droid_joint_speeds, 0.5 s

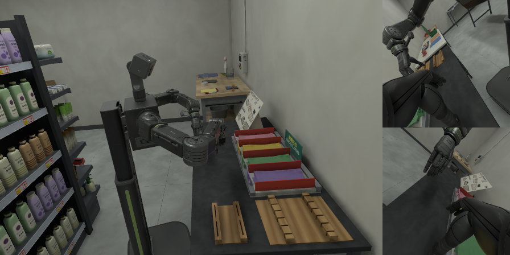R joints 77 66 -83 128 86 -52 -5, 409 -145 185, 0 0 -100, 42 91 0, 81, tips 12 -11 103, 18 89 104, 3 90 105, -11 90 103, -23 87 86. L joints 81 52 -89 131 94 -53 -20, 339 59 184, 0 0 -100, 8 100 0, 81, tips 13 10 103, 18 -89 104, 3 -90 106, -10 -90 102, -24 -88 86. Torso joints 745. Base. Camera 47 -1267 782, 18 91 -37, 97 -23 -10

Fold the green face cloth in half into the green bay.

[0.00, 0.02, 0.00, 0.04, -0.02, 0.00, 0.03, 0.00, 0.000, 0.000, 0.000, 0.000, 0.000, 0.000, 0.000, 0.000, 0.000, 0.000, 0.000, 0.000, 0.000, 0.000, 0.000, 0.00, 0.02, 0.00, 0.04, -0.03, 0.01, 0.03, 0.00, 0.000, 0.000, 0.000, 0.000, 0.000, 0.000, 0.000, 0.000, 0.000, 0.000, 0.000, 0.000, 0.000, 0.000, 0.000, 0.000, -0.002, 0.001, 0.000]
